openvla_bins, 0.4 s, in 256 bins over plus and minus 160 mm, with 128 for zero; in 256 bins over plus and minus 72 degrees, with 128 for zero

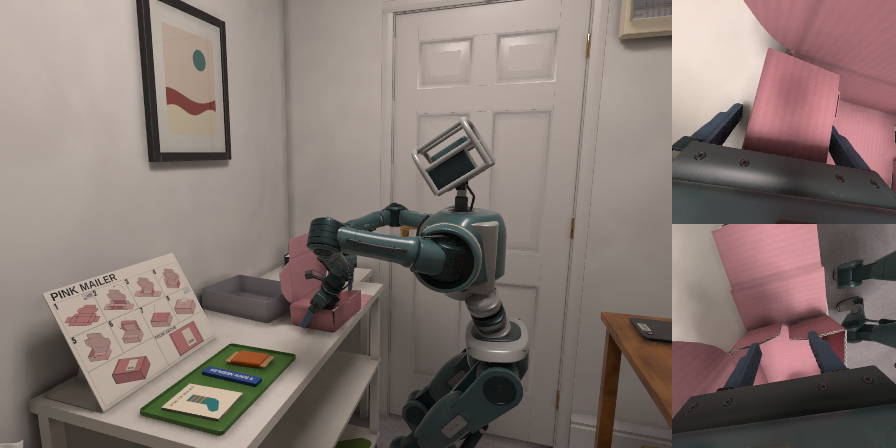R 18 231 1597, -1 99 17, 91 8 -41, 66. L -79 312 1425, -47 79 38, 40 -19 90, 110. Base. Camera 574, -1 -99 -17

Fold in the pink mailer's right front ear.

128 129 128 128 128 128 134 128 127 128 128 128 128 254 128 128 128
